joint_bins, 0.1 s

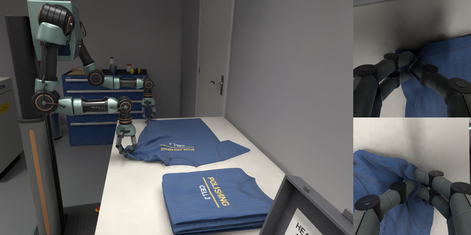R joints -17 4 106 3 -89 -161, 323 -255 25, 0 0 -100, -95 31 -1, 0, tips 0 -4 145, 12 9 146, -12 10 146. L joints 16 -1 71 -1 -87 163, 503 228 29, 0 0 -100, 96 -30 1, 0, tips 0 8 146, 12 -6 146, -12 -5 147. Torso joints 861. Base. Camera 252 -1380 559, 25 92 -31, 97 -26 2

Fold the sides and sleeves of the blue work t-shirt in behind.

128 128 128 128 128 128 0 128 128 128 128 128 128 128 128 128 128 128 128 128 128 128 0 128 128 128 128 128 128 128 128 128 128 128 128 128
